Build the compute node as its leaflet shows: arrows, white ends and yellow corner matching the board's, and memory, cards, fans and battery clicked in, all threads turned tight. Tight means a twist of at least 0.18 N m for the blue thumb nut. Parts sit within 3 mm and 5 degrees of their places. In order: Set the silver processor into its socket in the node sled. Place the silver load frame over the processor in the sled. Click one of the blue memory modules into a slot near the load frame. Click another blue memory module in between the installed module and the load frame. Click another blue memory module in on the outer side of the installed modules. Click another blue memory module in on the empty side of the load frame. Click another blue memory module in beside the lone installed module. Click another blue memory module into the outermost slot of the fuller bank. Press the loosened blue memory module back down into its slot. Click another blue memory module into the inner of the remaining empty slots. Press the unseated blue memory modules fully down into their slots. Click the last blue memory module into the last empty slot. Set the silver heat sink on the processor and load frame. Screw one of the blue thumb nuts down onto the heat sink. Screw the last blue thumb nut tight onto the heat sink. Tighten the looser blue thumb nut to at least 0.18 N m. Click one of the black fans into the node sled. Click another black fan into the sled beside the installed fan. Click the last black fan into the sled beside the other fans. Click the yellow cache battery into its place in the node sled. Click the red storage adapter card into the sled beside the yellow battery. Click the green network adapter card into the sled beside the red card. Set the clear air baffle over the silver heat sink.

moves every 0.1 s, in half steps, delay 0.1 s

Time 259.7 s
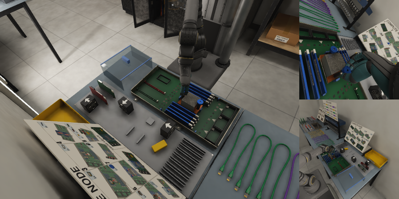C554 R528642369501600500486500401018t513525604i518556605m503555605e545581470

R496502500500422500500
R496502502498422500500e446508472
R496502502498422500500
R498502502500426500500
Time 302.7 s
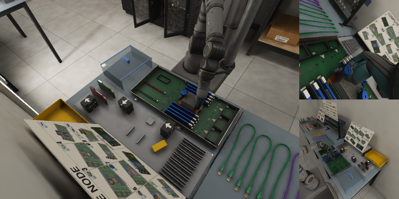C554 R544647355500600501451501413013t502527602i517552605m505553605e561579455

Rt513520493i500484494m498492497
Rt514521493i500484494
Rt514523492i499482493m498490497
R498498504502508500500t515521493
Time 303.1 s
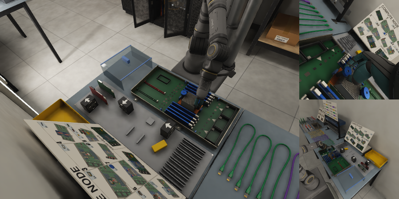C554 R544647355500600499444499417010t499529601i519551605m505553605e562579454

R498498504502538500500t515518495i498484494
R496498504502572500500t515515497i500486495m499492498
R497498506502596502500t516511499i500488496m499493498
R497498508502598502500t517507500i500491497m498494498
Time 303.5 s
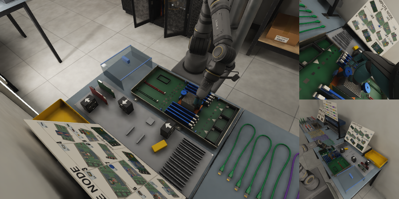C554 R544647354501600499425500434009t495530600i518550605m506553606e563579451

R495500511502572502500t518504502i499494498m497494498
Rt516504501i499496498m496494498
R495502511502516500500t514502501i499497499m497495499
Rt510502501m499499500
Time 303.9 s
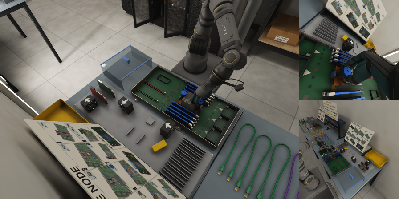C554 R543647356499600500406499466012t502527603i518553606m504551605e560579442

Rt507504500i499493498
R500502500502506500500t505509498i499489497m501499500
R502502500502536500500t505511497m500496498
R502502500500568500500t505509498
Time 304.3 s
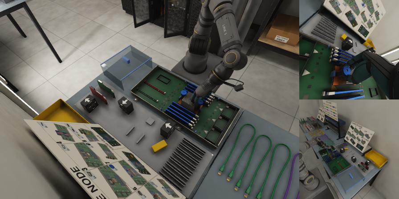C554 R543647356499600500405499469011t502528602i519553606m504551605e560579442

R500502500500594500500t512508499
R500502502500596500500t513505500i498492497m500497499
R502502504502568500500t515503501i498494498
R504504500502534500500t514502502i498495498m501499500
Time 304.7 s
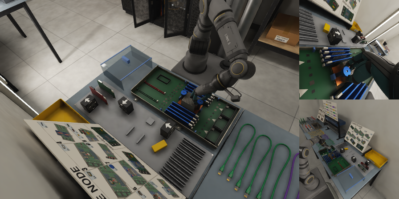C554 R543647356499600499402499521009t499529601i519551606m503550604e557581430

Rt513500502i498495499
R500504498t510501501m500501500
R500504498t508501501i499495499
Rt506501500i500496499
Rt502501500i500499499
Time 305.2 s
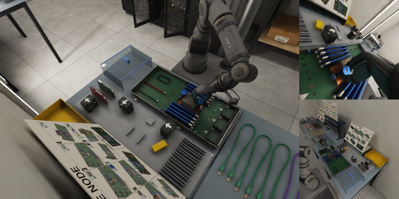C554 R544647356499600500404499529014t504525603i518553606m503550604e556583426

Rt499501500i500501500
Rt499500500i500501500m501501500
Rt500498500i500502500m501502500
Rt501497500i500503500m500503500
Rt502494500i500507500m500507500
Rt506491501i500512500m500512501
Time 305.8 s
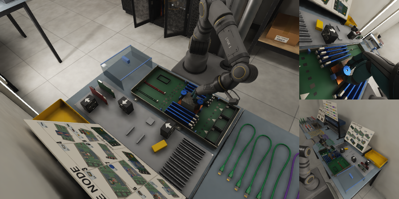C554 R544647356499600500404499529018t503523603i518555606m504553604e556583426

Rt507493501i499512499m500509500
Rt507496501i499511499m500505500
hold
Rt503499500i500504500
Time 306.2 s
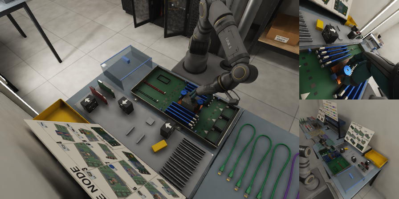C554 R544647356499600500404499529036t510516604i517566604m504562605e556583426

Ri500501501m499501501
Ri500500501
R498500500500494498500i500498501m499502501
R498502500500458498500
R498502498500416498500i501497500m500502501
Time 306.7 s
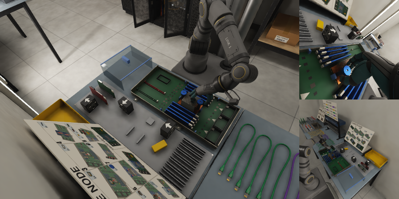C554 R544647356500600500404500527037t512515604i517568605m503563605e556583426

R498502498500384498500i501496500
R500502498500372498500
R498504500500370500500i501497500
R500504500500372500500
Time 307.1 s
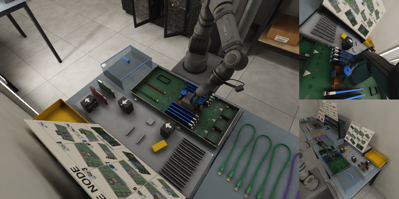C554 R544647355500600500408500460036t513515604i518564605m503563605e560579441

R500502500500378500500i500498500m501501501
R500502498498386498500i499500500m501502501
R498502496498392498500
R498502496498396498500m501503501
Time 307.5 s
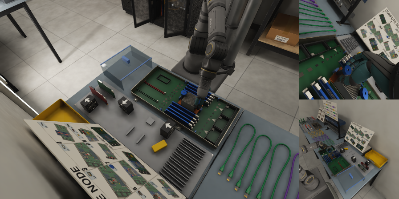C554 R544647356500600501458501409035t513515604i518562605m503563605e563579454

R496500498498396498500m500501500
R498500500500392498500m500499499
R498500498498390498500
R500500496496418498500
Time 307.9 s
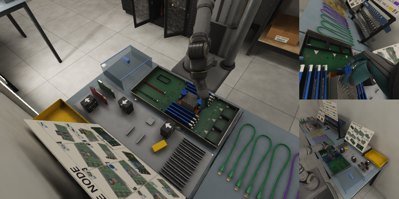C554 R544647356500600502521502402035t514515604i517563605m504564605e557579454

R500500496496456498500t498500501
hold
R498500500
hold
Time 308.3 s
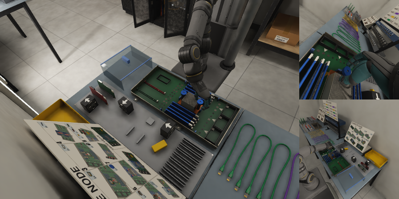C554 R544647355500600500547500412035t513515605i517563605m504563605e555579447

Rt499504500i500498500m500498501
Rt499507499i500492500m500493500
Rt500507499i500489500m500489500
R500502500t500507500i500495500m500495500
Ri500497500m500495500
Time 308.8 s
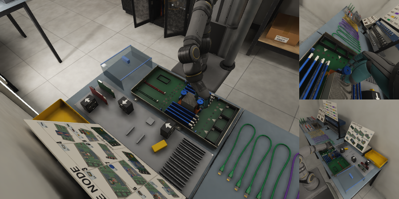C554 R544647355500600500547500412022t513521604i517556606m504555605e555579447

Rt501505499i500494499
Rt503524491i499482494m500492497
Rt505539479i499472486m500487493
Rt506541476i499470484m500486493
Ri499469484m501486494
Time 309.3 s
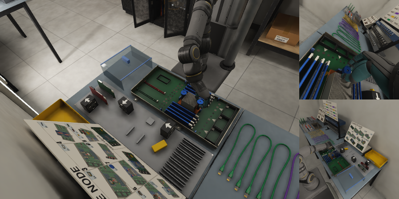C554 R544647355500600500547500412016t513524604i517554605m503552604e555579447

R500500500500504500500t505539478i499470485
R500502502502536500500t505536481i498473487m501489495
R500502502502574502500t504531486i499476490m499490496
R500502502500600500500t503525490i499481493m499492497
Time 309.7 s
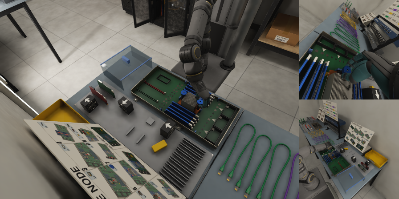C554 R544647355500600501537500407016t511524604i519553606m505552605e555579448

R498500500498606500500t506519494i499485495m500493498
R496500500498606500500t509514496i499487496m500494498
R496500500500606500500t512510498i497491497m500494498
R496500500498592500500t513506500i498492498m500495498
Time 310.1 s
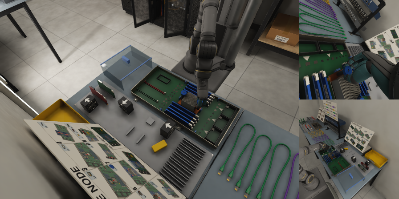C554 R544647355500600501475501403014t504526603i519553606m503554606e560579456

R496498498498560502500t515506500i498491497m500495498
Rt518512497i499487495m499494497
Rm499493497
Rt514517494m500491496
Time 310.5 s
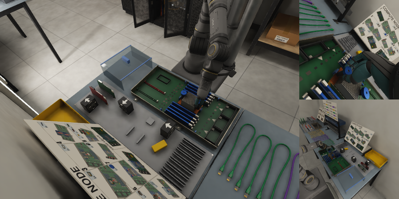C554 R544647355499600501445500416017t508523604i518553606m504554606e563579453

Rt514523492i498484494m500490495
R494500503500518500500t514529487i498480491m499487494
R496500502500550500500t514532486i498478490m499486494
R494500505500582500500
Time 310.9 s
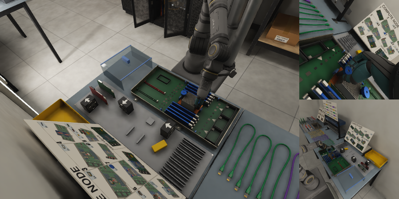C554 R545647355500600501441500419017t508524604i516553605m504554606e563579453

R493498507498602500500t516531486i500480491m500488494
R491498507498592500500t519527489i496483493m498488495
R487500510500560502500t510519492i495490495m498488495
Rt493504498i497496498m498490497
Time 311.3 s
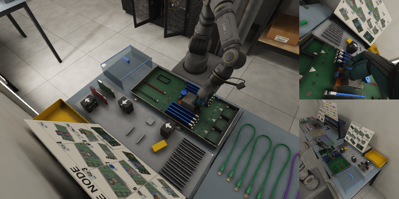C554 R545647353500600499409500459000t523538600i519544603m505555605e561579444

Rt490487505i500507502m499498500
R498500516502506500500t488483507i501508503
Rt487482506i500508502
Rt483481506i500505501m499498500
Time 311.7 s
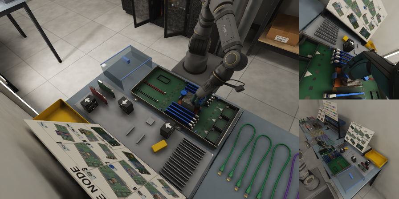C554 R544647354499600500406499465001t524538600i518550605m504553605e560579442

Rt480479505i500501500m499497500
Rt478473503i500503500m499502500
Rt477464500i500508499m500510499
Rt475460498i500509499m500512499
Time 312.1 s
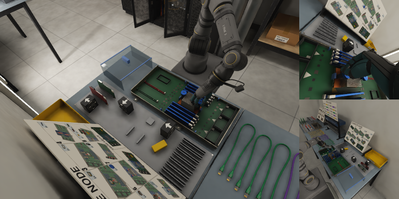C554 R543646354500600500406500466007t524535603i518555606m503553606e560579442

Rt474457497m501508500
Rt476467493
Rt501505500
Rt511518503
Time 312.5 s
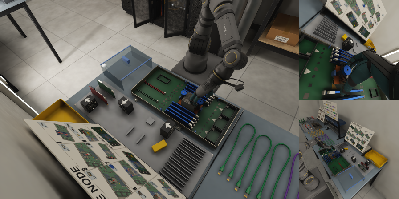C554 R544647356500600500406500466056t498494600i518563605m504563605e561579442

Rt512520504
Ri500500501
Rt504505500
hold
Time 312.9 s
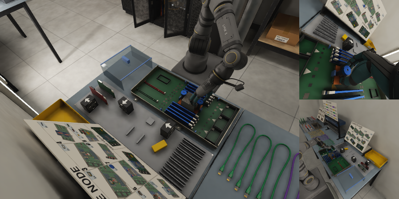C554 R544647356499600500406499466036t511514605i518563605m504563605e561579442

hold
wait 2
R498502500500480498500
R498504498500438498500i500501500
R500504498500400498500
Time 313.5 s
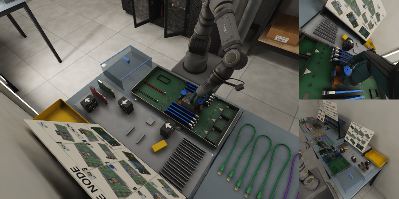C554 R544647356499600500407500464035t512516604i518563606m504563605e561579443

R500502498500382498500
R500502498500380498500
R498500498498386500500
R498500496498392500500
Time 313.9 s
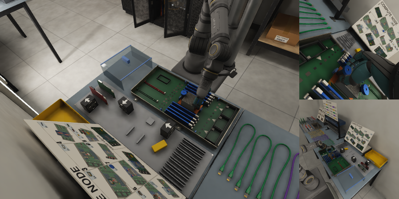C554 R544647356500600501447501415034t513516604i518563606m503561604e564579454

R496500498498394500500
R496502496498394498500
R496502498498390498500
R498500496498382498500
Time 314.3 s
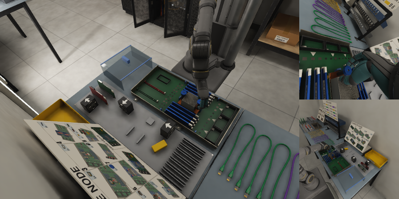C554 R544647356499600501510501401035t514516604i518564606m504563605e558579454

R498500498498376498500t498499500
R498500496498372498500
R498500498498390498500
R498500498498432498500t498500500
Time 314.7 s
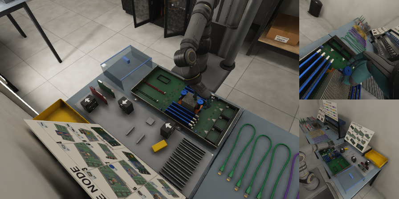C554 R544647356499600501574501433035t513515604i518564606m504563605e555580439

hold
R498500500500494498500
hold
hold
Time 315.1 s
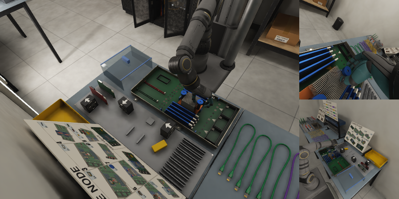C554 R544647356500600500591500458035t512515604i518564606m504563605e555581431

Rt500500501
Rt501505500i500494500m500495500
Rt501510500i500488500m500489500
Rt501506499i500496499m500498499
Rt502522494i500487496m500494498
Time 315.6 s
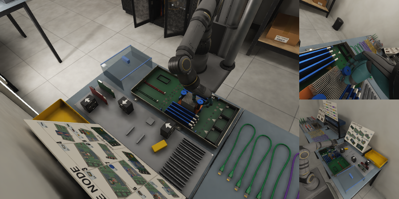C554 R544647355500600500591500458031t512517605i518561606m504561605e555581431

Rt505537483i499478490m500489495
Rt507546472i499470485m500483493
Ri499470484m500487494
Rm501487494
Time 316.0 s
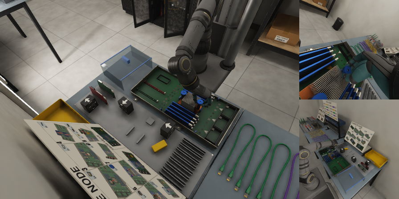C554 R544647356500600500591500458017t512525604i517555605m503553604e554581430

R502500500500518500500i499470484
R502500500500556500500t509542473m502488495
R500500500500592500500t509540475i499472486m501489495
R500500500500612500500t510538479i498476489m500490496
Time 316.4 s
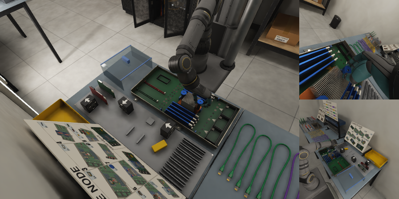C554 R544647356500600500585500448015t509525604i518553604m504553604e555581434

R498500498500616500500t513534483i498479491
R496500496500616500500t516531485i498482492m500489496
R498498496498600500500t519526489i496485494m501491497
R498498496498564500500t521520492i494488495m501493497
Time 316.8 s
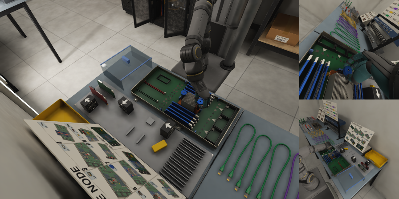C554 R544647356500600501533501406011t501529602i522550604m503554604e556579450

Rt522518494i495489496
Rt521518494i496489496m500494497
Rt516523491m500493497
Rt514527488i497485493m501491496
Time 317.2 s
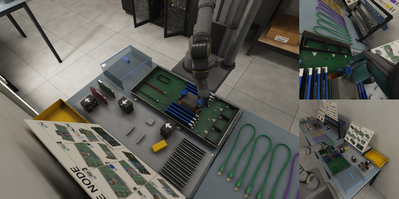C554 R545647356500600500506500400016t509525604i519552605m503555605e557579455

R494500497500516500500t514531485i497482492m501490496
R492500497500548500500t513534482i497480490m501489495
R492502499500580500500t514537479i498477489m501487494
R494500499500598500500
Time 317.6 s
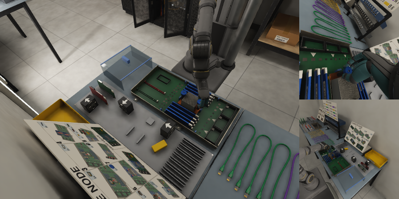C554 R545647356499600501497500400015t511525604i521552604m503555604e558579455

R496500496498590500500t513535481i492479489
R492500497498560500500t514534481
Rt516534482i495479490
Rt517533483i497481491m502488495
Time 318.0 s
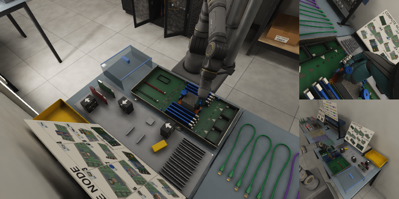C554 R545647355499600499450499414015t508526603i520551604m502555604e564579455

R488500501502506500500t517532484i497482492
Rt494519491i498485494m501489497
Rt491502501i499489496
Rt488478511i499506503m500500502
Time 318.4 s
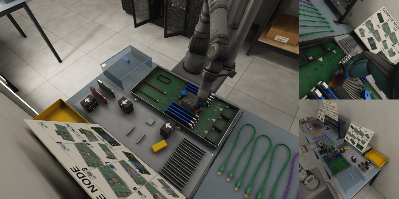C554 R545647354499600499446499416000t527549594i520546603m504551604e564579454

Rt489473510i500510502m500505501
Rt488466509i500517501m501513501
Rt486459507i500514500m500513500
Rt484455506i500507500m500508500
